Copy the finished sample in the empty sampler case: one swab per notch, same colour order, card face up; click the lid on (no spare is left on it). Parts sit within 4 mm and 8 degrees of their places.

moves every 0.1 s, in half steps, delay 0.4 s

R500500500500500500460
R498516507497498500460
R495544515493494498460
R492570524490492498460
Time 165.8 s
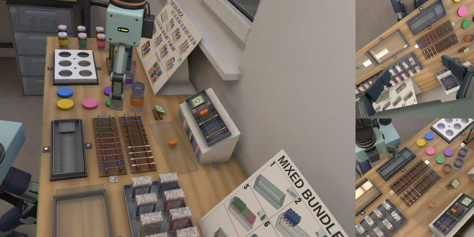C539 R486594380500600500498500600138e406556393

R492590527487490498460
R492604530486488497460
R494606528485488495460
R494604525485488495460
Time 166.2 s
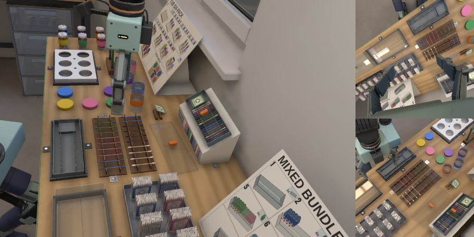C539 R486600382500600496495504600111e403555393

R494606522486488497460
R494606517486488497466
R494608517486488497500
R495604515486488497500
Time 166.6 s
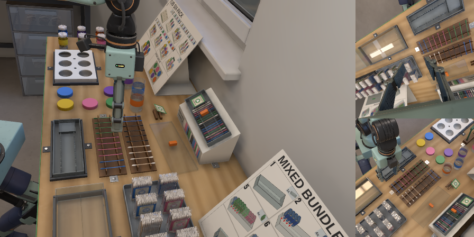C539 R484623388503599485486515598053e395554394

R497600514486488497500
R497582508489490497500
R497558506493494498500
R500530503
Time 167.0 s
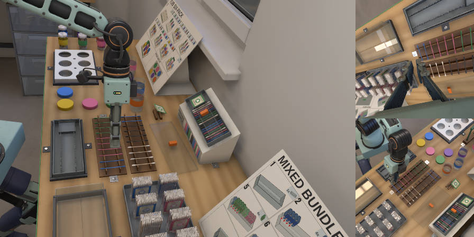C539 R483647392506596474478527594012e395554395

R500510500499498499500
hold
hold
R501502499
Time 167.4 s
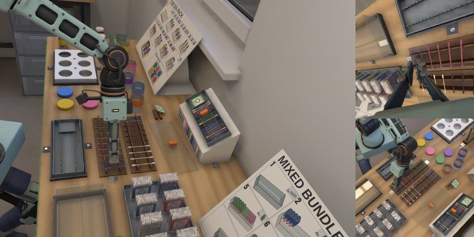C539 R482663394509594467473534590012e400555398

R503516492
R505530485
R505526487
R502514496
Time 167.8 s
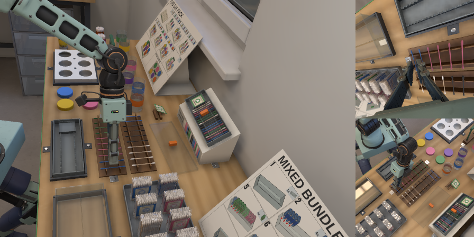C539 R482664394510594467472535590012e401555398

R499506499
hold
hold
R501500501503500500488
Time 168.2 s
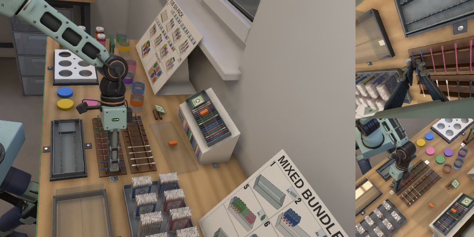C539 R483669391510594467472535590011e403556399

hold
R500498500500500500500
hold
R500500500
